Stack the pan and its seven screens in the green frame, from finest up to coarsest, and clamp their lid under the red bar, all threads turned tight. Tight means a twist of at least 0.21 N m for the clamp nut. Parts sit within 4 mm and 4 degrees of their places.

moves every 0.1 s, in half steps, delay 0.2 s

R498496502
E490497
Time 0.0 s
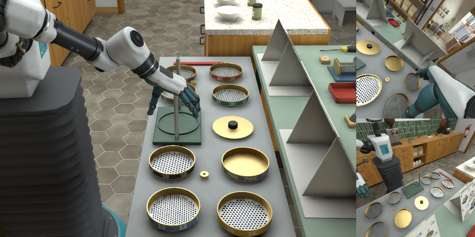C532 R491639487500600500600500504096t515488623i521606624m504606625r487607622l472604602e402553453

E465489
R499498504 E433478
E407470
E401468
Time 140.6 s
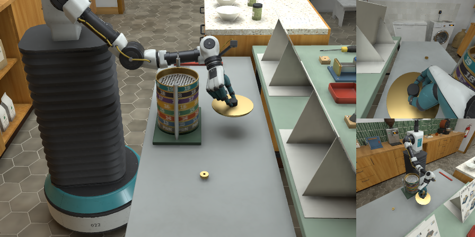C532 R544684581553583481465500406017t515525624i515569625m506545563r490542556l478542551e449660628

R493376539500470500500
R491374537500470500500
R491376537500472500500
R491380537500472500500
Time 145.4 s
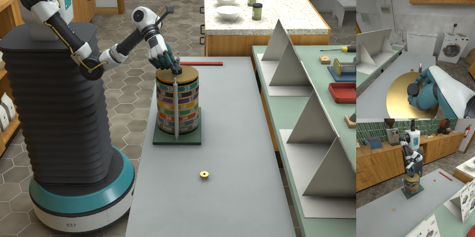C532 R493655583555583490492493401017t516525624i515569625m506545563r490543556l478542551e410670629

R497504497
R496500495
hold
hold
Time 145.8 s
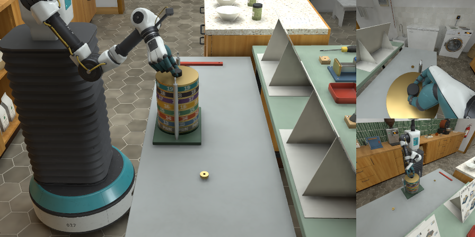C532 R493657582556583496492501400017t516525624i515569625m506545563r490543556l478542551e410670625

hold
Rt501511498i501490498
Rt501500500i500499500
Rt500498500i500502500
R499494503t500496500i500504500
Rt500493500i500507500m500499503r500499502l500499501
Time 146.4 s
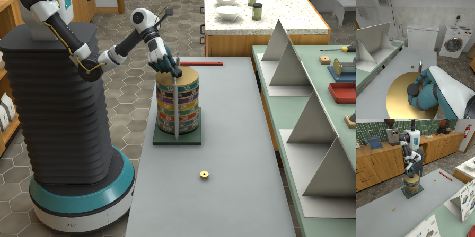C532 R493657582556583496492501400019t516524625i515570625m506545563r490543556l478542551e410670624

Rm500499506r500497503l501498505
Rm500500506r500498506l500499503
Rt500499500i500501500m500500506r500499504l501499505
Rm500500505l501499504
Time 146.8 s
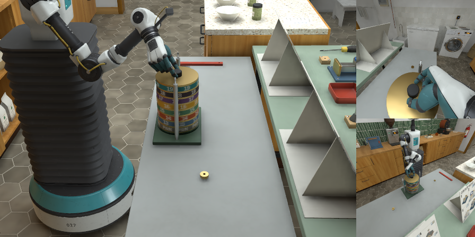C532 R493657582556583496492501400028t516517625i515576626m506544566r490541558l478541553e410670624

R497478503m500500504r500500502
R497446503r500500502l500500502
R499430503r500500502
R498442501500498500500m500500501r500500502l500500501
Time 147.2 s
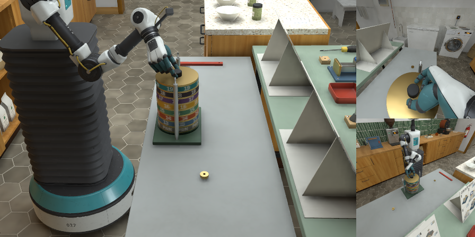C532 R493656582556583496492501400030t516516625i515577626m506544573r490540562l479539558e410670624

R496466502r500500502
hold
hold
R499496503
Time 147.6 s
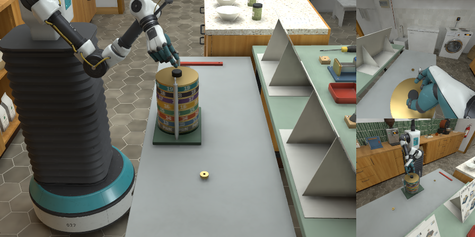C532 R493646582556583497493501400030t516516625i515577626m506544574r490540565l479539559e416665623

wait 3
Rt499500500i500502500m500500501
Rt499494501i501509502m499501512
Rt499484501i504515502m498514535
Rt500476499i505522499m499537546
Rt500479497i506519497m500557536
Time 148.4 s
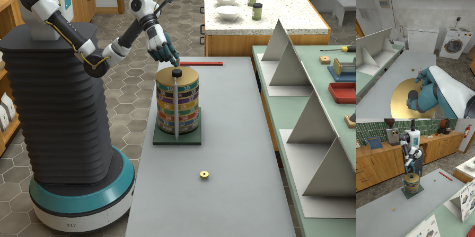C532 R493645582556583497493501400033t515515625i515581626m506543578r490540566l479539559e416665623

Ri505512497m502542516
Rm502527502
Rm501511499
hold
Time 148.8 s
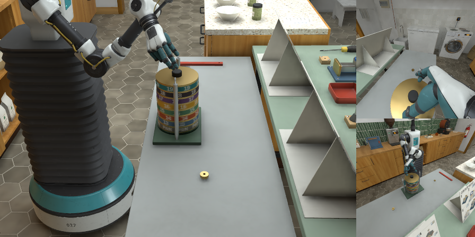C532 R493645582556583497493501400095t515490623i522604625m505595626r490540566l479539559e416665623

hold
hold
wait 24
R501476517496486500500t500512502i500493501m500493500
R502456530490470502500t500517502i500488501m500488500
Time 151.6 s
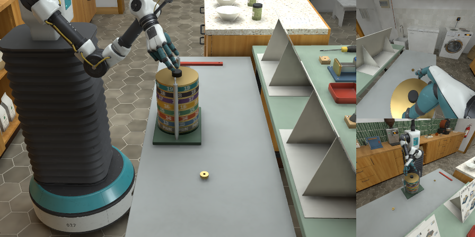C532 R493645582556583497493501400096t515488623i523605624m506606626r490540566l479539559e416665623

R502442540486460504500t500516501i500489500m500489500
R502444540487458505500t500511500m500488500
R502444542489458505500t500511500i500492499m500488500
R504444540489458505500t500514500i500489500m500488500
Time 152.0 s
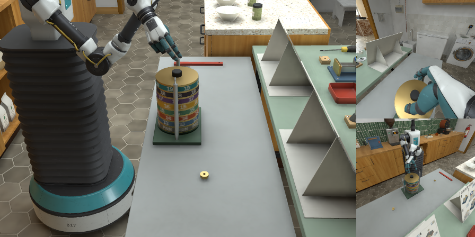C532 R493638588554584502512495401073t515505625i523592626m506594625r490540566l479539559e418664625

R502442540488458503500i500488500m500488500
R502444540486458504500t500503500i500488500m500490500
R502448540486458504500t500502500i500495500m500494500
R504454540489458505500i500495500m500497500
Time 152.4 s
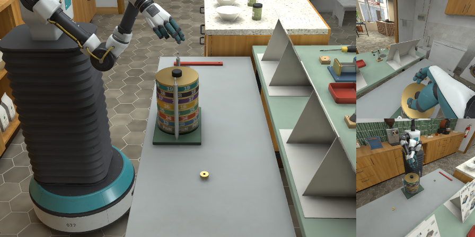C532 R494628595550586511540488409046t515519625i523580625m506579626r490540566l479539559e423660626

R504464540489460505500t501505499i500499500m500497499
R504472540488460503500t501500500m500499500
R502486542488458503500t500499500i500499500
R502498542488458503500t500499500
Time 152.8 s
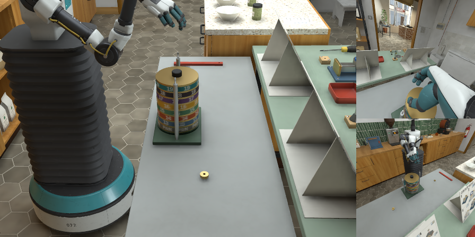C532 R495620603543589516564483425038t515521624i523574625m506573625r490540566l479539559e428654626

R502518542487458505500
R504534540487460505500
R504554542489458505500
R504566542488458503500
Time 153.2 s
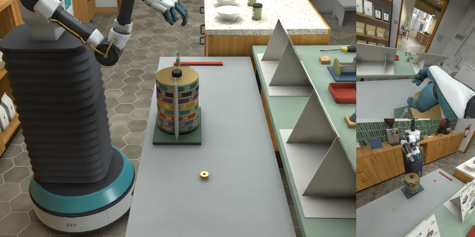C532 R496622611535591519583479447038t515520624i523573625m506574626r490540566l479539559e428654627

R502578542488458503500
R502582542488460503500
R502584542489460505500
R502584542489458505500
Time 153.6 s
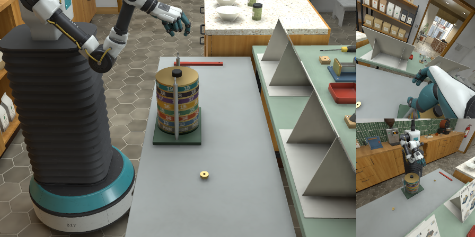C532 R496636618527594521594478474038t515520624i523573625m506574626r490540566l479539559e421662627

R502584542489458505500
R504584542489460505500
R504582542488460503500
R504578542488460503500
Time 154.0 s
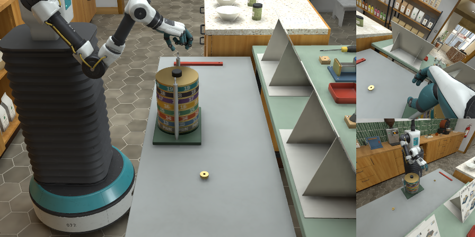C532 R497653626518596519598481503038t515520624i523573625m506574626r490540566l479539559e413668628

R502556530492472501500
R499530518494484502500
R499510507
hold
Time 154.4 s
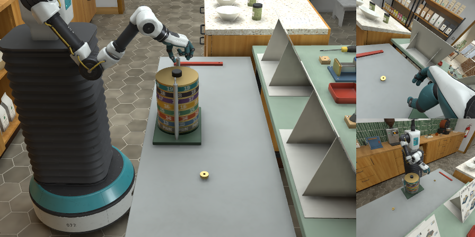C532 R498667633512598516595484526038t515520624i523573625m506574626r490540566l479539559e409672631

hold
hold
B500499503
B501497512
B502495526
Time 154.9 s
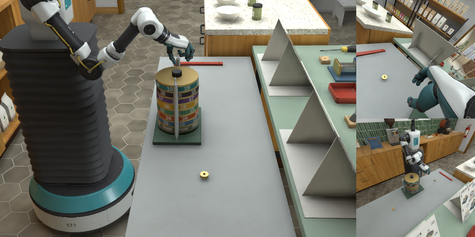C532 R498668633511598516595485528038t515520624i523573625m506574626r490540566l479539559e409672632

B503492540
B504489553
B504487562
B505486570
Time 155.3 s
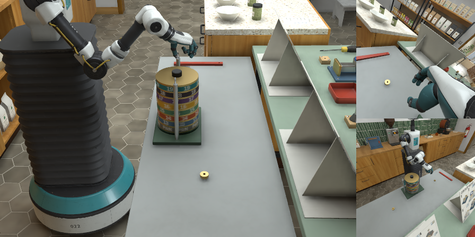C532 R502668643510598517592484536038t515520624i523573625m506574626r490540566l479539559e413672633

B506485575
B507485579
B506485577
B506485574
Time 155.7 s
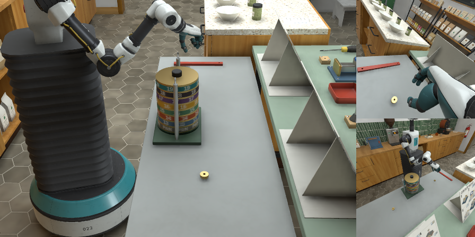C532 R509668663507598518584484552038t515520624i523573625m506574626r490540566l479539559e423672638

B505486568
B504488560
B503490548
B503493536
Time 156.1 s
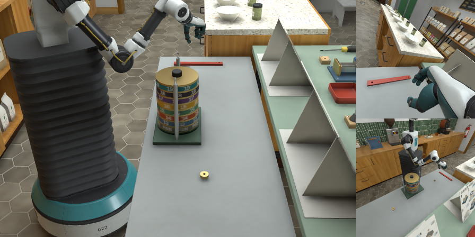C532 R512668689503598519571485569038t515520624i523573625m506574626r490540566l479539559e434672647

B502496521
hold
hold
hold
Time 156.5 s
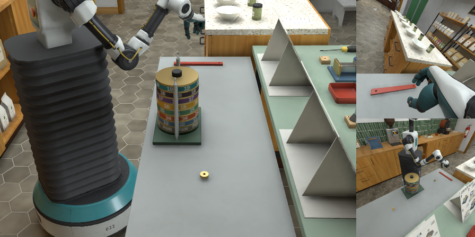C532 R512668703501598519563485576038t515520624i523573625m506574626r490540566l479539559e438672652

hold
hold
hold
hold
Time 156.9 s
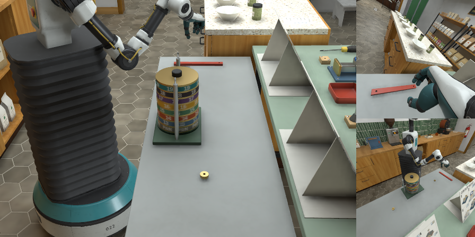C532 R512668703501598519563484576038t515520624i523573625m506574626r490540566l479539559e438672652

hold
R505522517494484499500
R511550535491468496500
R515568548489460496500
R515570548489460496500
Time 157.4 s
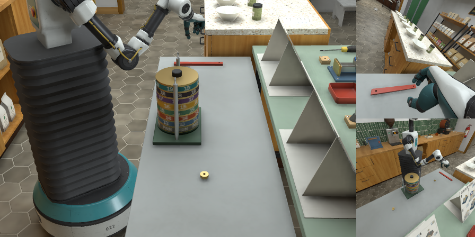C532 R512668703501598519563485576038t515520624i523573625m506574626r490540566l479539559e439671652

R515568548487458495500
R515566546487458495500
R515566546487458495500
R514564544489462496500
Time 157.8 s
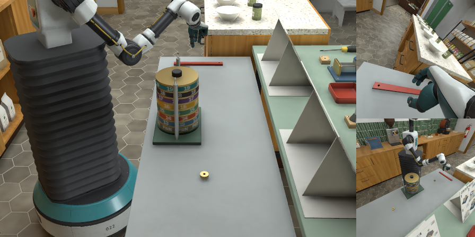C532 R515682711499599511540490591038t515520624i523573625m506574626r490540566l479539559e442668657

R511552537491468496500
R507536526495476497500
R503516515496488497500
hold
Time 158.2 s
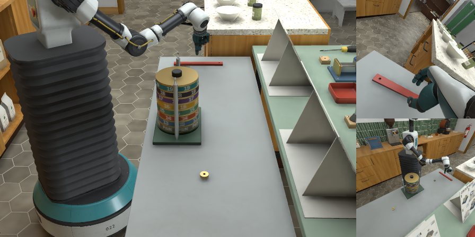C532 R519696720499600501511499599038t515520624i523573625m506574626r490540566l479539559e448660664

hold
hold
hold
R498532500
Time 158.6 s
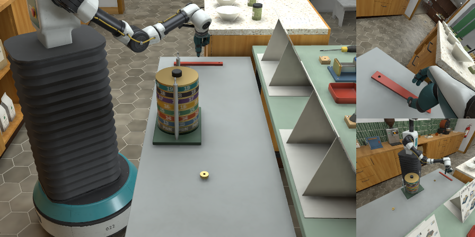C532 R520699722500600500506500600038t515520624i523573625m506574626r490540566l479539559e449658666

R496562501
R494576499
R498556502
R498530500
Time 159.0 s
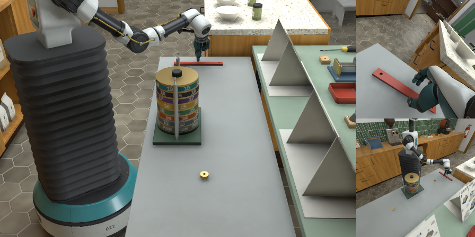C532 R519707722500600500506500600038t515520624i523573625m506574626r490540566l479539559e449658666

hold
R498498500
R498498500500498500500t500505500i500495500m500495500
hold
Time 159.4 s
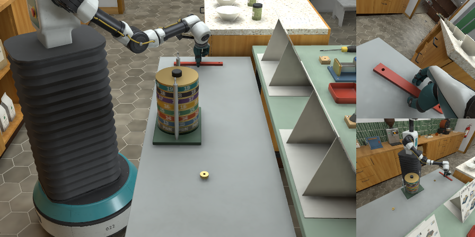C532 R519712722500600500506500600038t515520624i523573625m506573625r490540566l479539559e449658666

Ri500495500m500495500
Rt500504500i500495500m500495500
Ri500495500m500495500
Rt500504500i500495500m500495500
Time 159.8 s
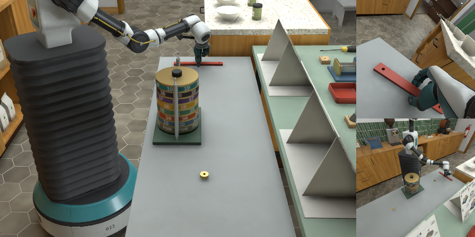C532 R520712722500600500505500600030t515524624i523569625m506569625r490540566l479539559e449658666

Rt500504500i500494500m500497500
Rt500505500i500494500m500500499
Rt500505499i500497499m500497499
Rt501512496i499495497m500494497r500501498l500500498
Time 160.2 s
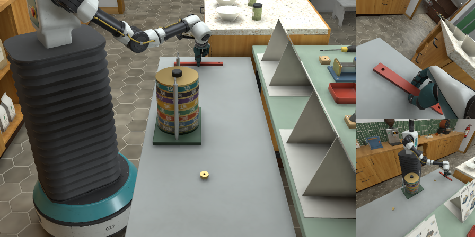C532 R520712722500600500505500600022t515527625i524564626m506564626r490540566l479539559e449658666

Rt501519493i499491496m499491496r500500497
Rt501520494i499490497m499491497l501500497
Rr500500497
Rm500491497r500500497l501501498
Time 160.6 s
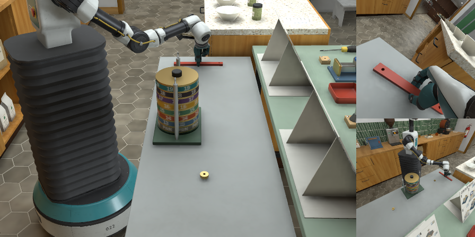C532 R520713722500600500505500600019t515529624i524563625m506563624r490540563l479539558e449658666

Rt502519494l500500498
Rr500500497l500500498
hold
Ri498491497r499501497l500501498
R496488501
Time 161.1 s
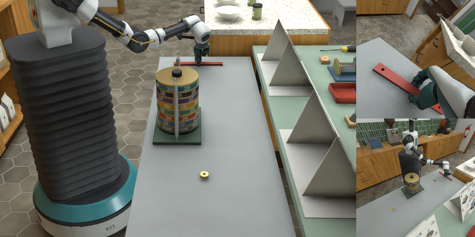C532 R520713722500600500505500600019t515529624i524562625m507562625r491540559l479540554e449658666

R498470502
R498460502r500501499l500501498
hold
R496486499
Rr500501499
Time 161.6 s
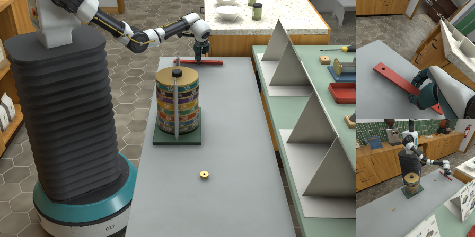C532 R519710722500600500505500600019t515529624i524563625m507563625r490541557l478541552e449658666

hold
hold
hold
R500490502
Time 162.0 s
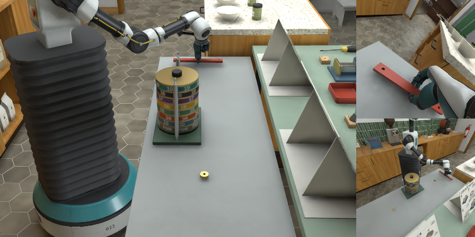C532 R519708722500600500505500600019t515529624i523563625m507563625r490542556l478542551e449659666

R500476502e502476500
R500456502e502456500
R498440502e500444500
R496442499e500446498
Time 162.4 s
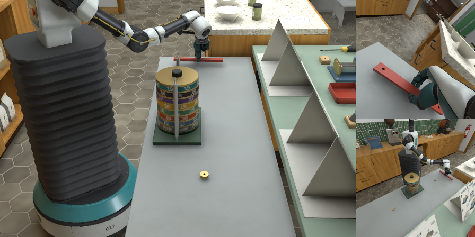C532 R520707722500600500505500600019t515529624i523563625m507563625r490542556l478542551e449658666

R494452499500500500500e500450498
R496456499e500448498
R498458502e502446500
R498462502e502446500
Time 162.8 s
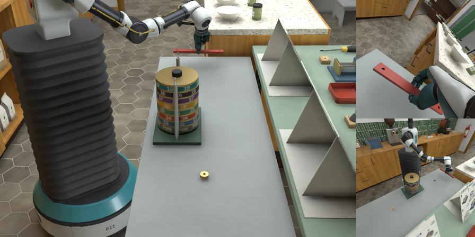C532 R520696722500600500505500600019t515529624i523563625m507563625r490542556l478542551e449648666

R496474499e502450500
R496488499e502472498
hold
hold
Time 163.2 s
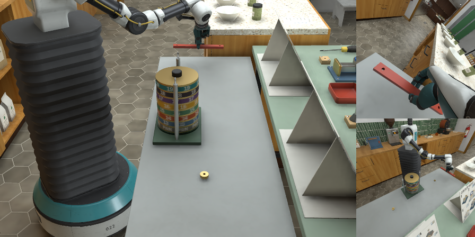C532 R520689722500600500505500600019t515529624i523563625m507563625r490542556l478542551e449638666

hold
hold
R504462472500516500500
R510434441500534500500
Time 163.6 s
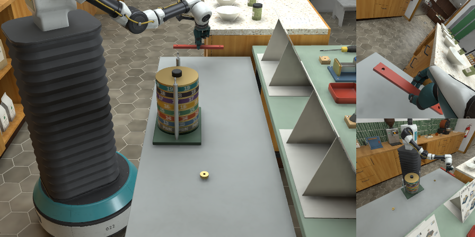C532 R520690722500600500505500600019t515529624i523563625m507563625r490542556l478542551e449637666

R516414420500544498500
R516416420500544500500
R517416424498544500500
R519416424498544500500
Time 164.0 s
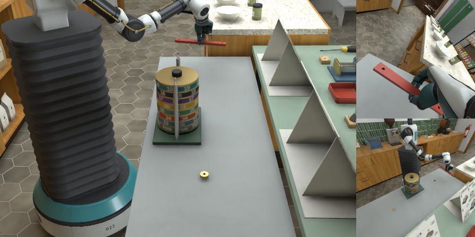C532 R522678711501600501526499596019t515529624i523563625m507563625r490542556l478542551e446643659

R517416426500542500500
R516420428500540500500
R511438445500532500500
R507458465498520500500
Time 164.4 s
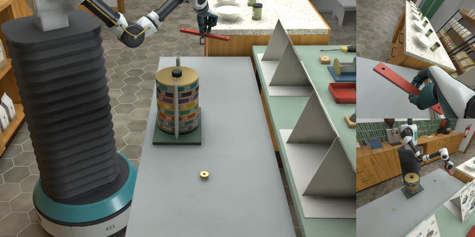C532 R526663696501600500553499585019t515529624i523563625m507563625r490542556l478542551e446646651

R501480484
hold
R498494502500500500500
hold
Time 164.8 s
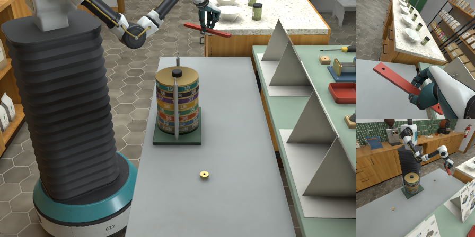C532 R528657689501600500563500578019t515529624i523563625m507563625r490542556l478542551e448646646

hold
B499498497
B496491487
B491482473
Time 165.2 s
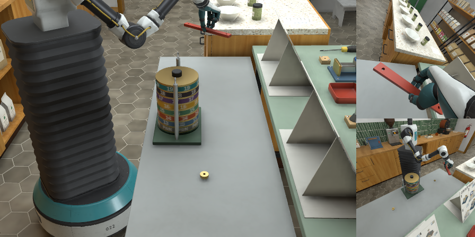C532 R528656689501600500563500577019t515529624i523563625m507563625r490542556l478542551e448646646

B486474460
B483469450
B481465445
B481464444
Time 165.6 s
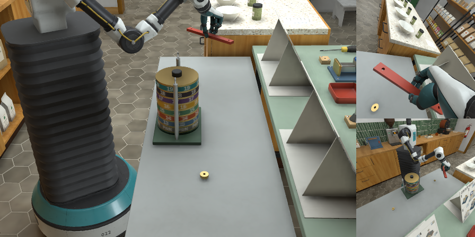C532 R529656672501600499568500573019t516529624i523563625m507563625r490542556l478542551e447646633

B482466447
B484471454
B488479466
B493487480
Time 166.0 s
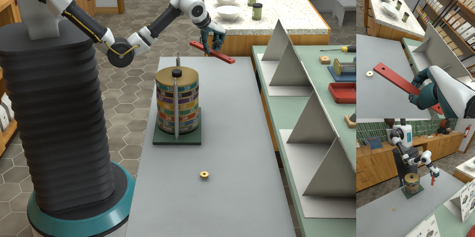C532 R528656624501600500580500560019t515529624i523563625m507563625r490542556l478542551e441646605

hold
hold
hold
hold
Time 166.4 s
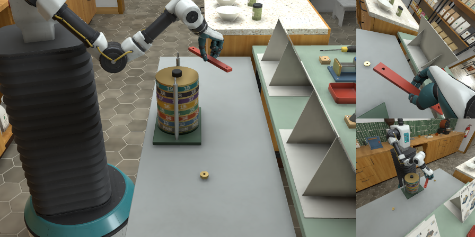C532 R525656612501600500583499556019t515529624i523563625m507563625r490542556l478542551e437646595

hold
hold
hold
hold
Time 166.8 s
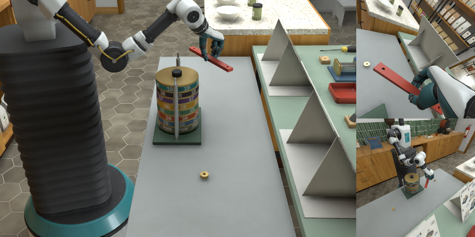C532 R526656612501600499583500556019t515529624i523563625m507563625r490542556l478542551e437646594

hold
R472466477500516500500
R445438451500530500500
R425418433500540500500
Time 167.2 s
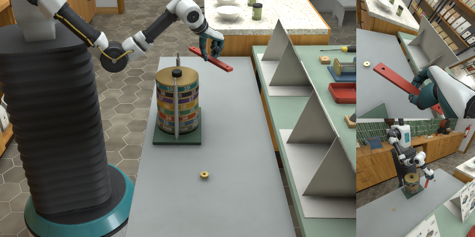C532 R525656612501600499583500555019t515529624i523563625m507563625r490542556l478542551e437646594

R423418433500540500500
R425418433500540500500
R427426435498540500500
R427452435498542502500
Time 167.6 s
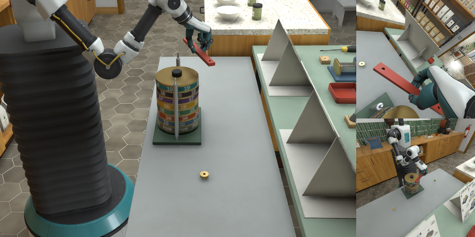C532 R512642599501600500595499532019t515529624i523563625m507563625r490542556l478542551e433649586

R427484437500542502500
R436526444500536502500
R452552457500526502500
R472548477500514502500
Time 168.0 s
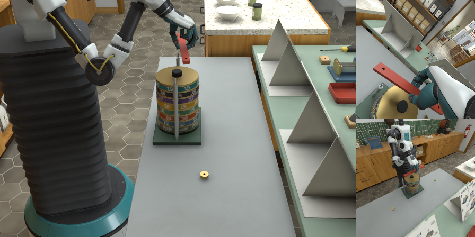C532 R499635587501600499600499505019t516529624i523563625m507563625r490542556l478542551e429649572

R487524493
hold
R500498504498500500500
hold
